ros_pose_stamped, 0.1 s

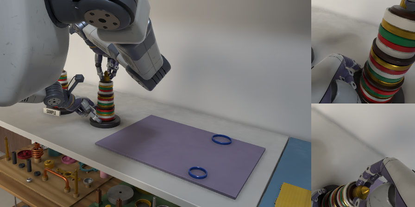R 638 -46 193, 1 0 -100, 86 -51 1, 19, tips 16 30 124, 24 64 125, 6 65 125, -10 43 56, -22 41 51. L 629 -20 27, 21 -68 -70, -96 -27 -2, 53, tips 22 -1 125, 19 -94 126, 6 -44 73, -10 -40 65, -21 -40 59. Base. Camera -427 -375 468, 94 11 -32, 14 -99 7
right_pose: {position: {x: 0.6378, y: -0.0461, z: 0.1931}, orientation: {x: 0.868, y: 0.497, z: 0.003, w: 0.002}}
right_gripper: {position: 0.0195}
right_thumb: {thumb_x: 0.0156, thumb_y: 0.0301, thumb_z: 0.1242}
right_index: {index_x: 0.0241, index_y: 0.0636, index_z: 0.1250}
right_middle: {middle_x: 0.0058, middle_y: 0.0655, middle_z: 0.1253}
right_ring: {ring_x: -0.0099, ring_y: 0.0431, ring_z: 0.0562}
right_little: {little_x: -0.0219, little_y: 0.0415, little_z: 0.0510}
left_pose: {position: {x: 0.6286, y: -0.0203, z: 0.0270}, orientation: {x: 0.733, y: -0.560, z: 0.313, w: 0.226}}
left_gripper: {position: 0.0528}
left_thumb: {thumb_x: 0.0219, thumb_y: -0.0008, thumb_z: 0.1247}
left_index: {index_x: 0.0186, index_y: -0.0936, index_z: 0.1262}
left_middle: {middle_x: 0.0061, middle_y: -0.0437, middle_z: 0.0725}
left_ring: {ring_x: -0.0100, ring_y: -0.0400, ring_z: 0.0651}
left_little: {little_x: -0.0213, little_y: -0.0396, little_z: 0.0585}
base: {forward: 0.0000, left: 0.0000, turn_left: 0.000}

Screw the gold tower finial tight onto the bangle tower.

right_pose: {position: {x: 0.6399, y: -0.0466, z: 0.1921}, orientation: {x: 0.868, y: 0.497, z: 0.003, w: 0.002}}
right_gripper: {position: 0.0047}
right_thumb: {thumb_x: 0.0135, thumb_y: 0.0400, thumb_z: 0.1213}
right_index: {index_x: 0.0232, index_y: 0.0586, index_z: 0.1237}
right_middle: {middle_x: 0.0058, middle_y: 0.0594, middle_z: 0.1233}
right_ring: {ring_x: -0.0100, ring_y: 0.0433, ring_z: 0.0561}
right_little: {little_x: -0.0215, little_y: 0.0415, little_z: 0.0509}
left_pose: {position: {x: 0.6276, y: -0.0185, z: 0.0131}, orientation: {x: 0.740, y: -0.558, z: 0.301, w: 0.226}}
left_gripper: {position: 0.0521}
left_thumb: {thumb_x: 0.0147, thumb_y: -0.0012, thumb_z: 0.1247}
left_index: {index_x: 0.0147, index_y: -0.0940, index_z: 0.1258}
left_middle: {middle_x: 0.0061, middle_y: -0.0437, middle_z: 0.0724}
left_ring: {ring_x: -0.0100, ring_y: -0.0400, ring_z: 0.0649}
left_little: {little_x: -0.0211, little_y: -0.0397, little_z: 0.0585}
base: {forward: 0.0000, left: 0.0001, turn_left: 0.000}
